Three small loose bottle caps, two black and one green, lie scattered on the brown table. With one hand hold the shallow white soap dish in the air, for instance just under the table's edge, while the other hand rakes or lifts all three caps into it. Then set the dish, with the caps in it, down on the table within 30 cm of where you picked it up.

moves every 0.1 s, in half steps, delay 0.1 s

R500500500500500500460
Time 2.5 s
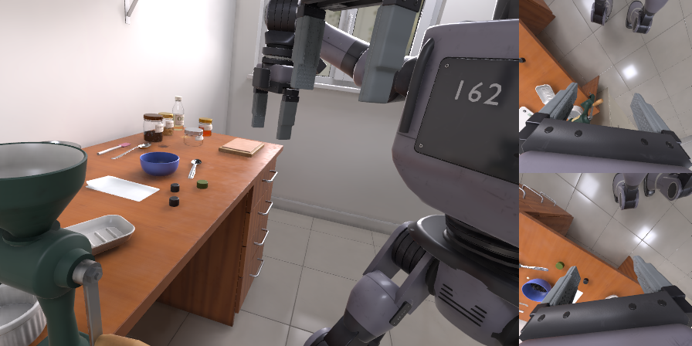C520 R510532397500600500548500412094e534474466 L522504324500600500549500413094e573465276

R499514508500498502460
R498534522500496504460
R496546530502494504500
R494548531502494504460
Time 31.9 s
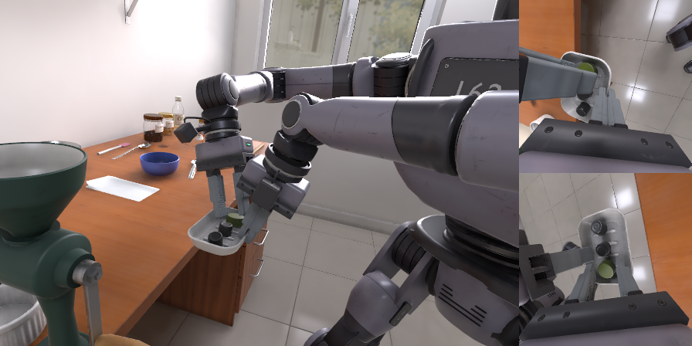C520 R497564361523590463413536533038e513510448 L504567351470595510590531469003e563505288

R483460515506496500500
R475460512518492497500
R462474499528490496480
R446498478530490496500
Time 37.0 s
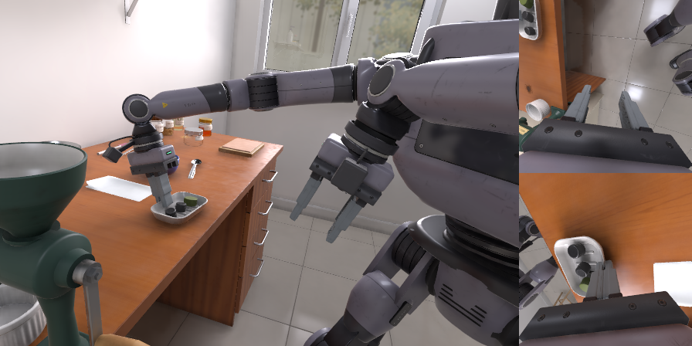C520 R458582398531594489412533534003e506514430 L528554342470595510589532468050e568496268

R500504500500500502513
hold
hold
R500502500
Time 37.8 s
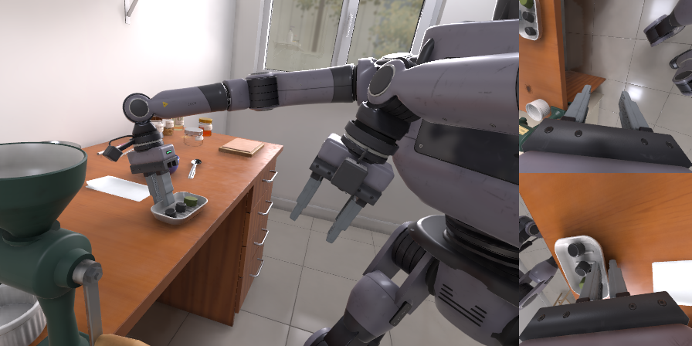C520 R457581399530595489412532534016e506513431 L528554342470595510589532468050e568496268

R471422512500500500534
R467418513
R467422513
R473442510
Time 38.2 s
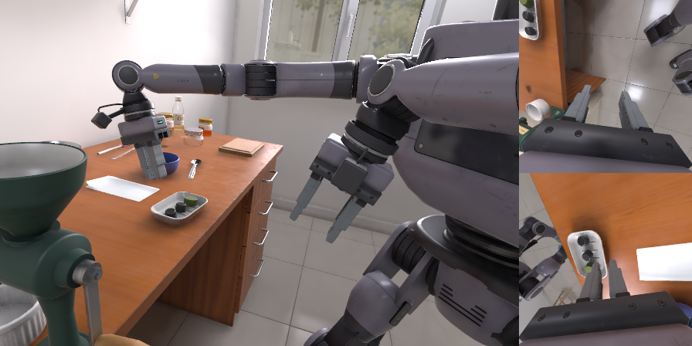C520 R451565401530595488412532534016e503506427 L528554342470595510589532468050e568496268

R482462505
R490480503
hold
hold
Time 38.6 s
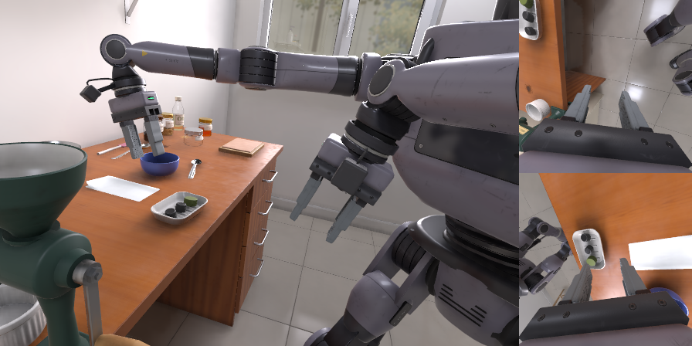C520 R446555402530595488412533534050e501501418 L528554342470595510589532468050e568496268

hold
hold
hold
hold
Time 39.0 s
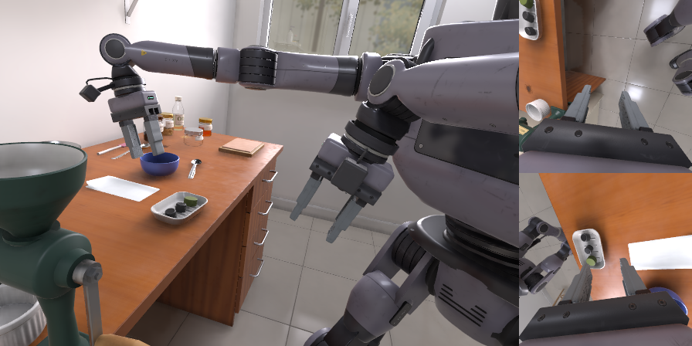C520 R446555402530595489412532534050e501501418 L528554342470595510589532468050e568496268

hold
hold
hold
hold
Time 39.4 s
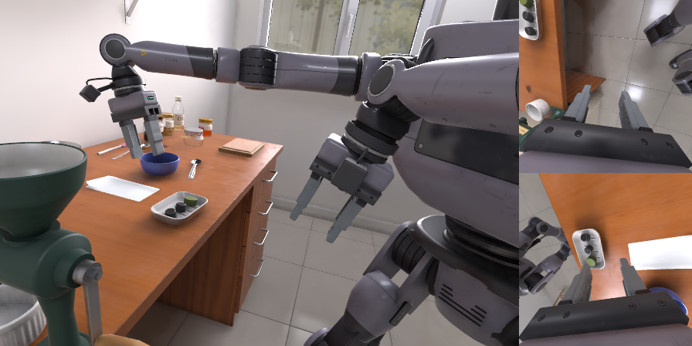C520 R446555402530595489412532534050e501501418 L528554342470595510589532468050e568496268

done
